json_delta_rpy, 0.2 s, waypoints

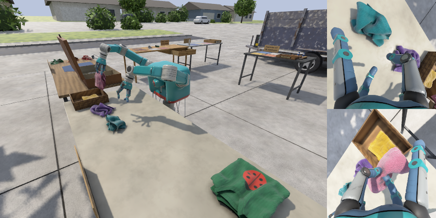R 578 -276 259, 43 0 -90, -90 1 -43, 4, tips 0 -7 123, 85 0 118, 0 10 121, -83 0 119. L 548 156 162, 49 0 -87, 87 0 49, 34, tips 0 24 123, 92 0 112, 0 -23 123, -92 0 112. Base. Camera 892 1174 640, -50 -72 -49, -82 58 -1

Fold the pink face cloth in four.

{"right": {"position": {"x": -40.9, "y": 2.1, "z": 0.4}, "rotation": {"roll": 0.1, "pitch": 4.5, "yaw": 0.0}, "grip": 0.00, "thumb": {"thumb_x": 0.0, "thumb_y": 15.5, "thumb_z": -10.4}, "index": {"index_x": -0.1, "index_y": 0.0, "index_z": 0.5}, "middle": {"middle_x": 0.0, "middle_y": -19.8, "middle_z": -13.3}, "ring": {"ring_x": -1.7, "ring_y": 0.0, "ring_z": -1.3}}, "left": {"position": {"x": -0.1, "y": 0.0, "z": -0.1}, "thumb": {"thumb_x": 0.0, "thumb_y": 0.2, "thumb_z": -0.1}, "index": {"index_x": 3.9, "index_y": 0.0, "index_z": -3.9}, "middle": {"middle_x": 0.0, "middle_y": -0.1, "middle_z": 0.0}, "ring": {"ring_x": -3.9, "ring_y": 0.0, "ring_z": -3.9}}, "base": {"forward": -0.2, "left": 0.0, "turn_left": 0.0}}
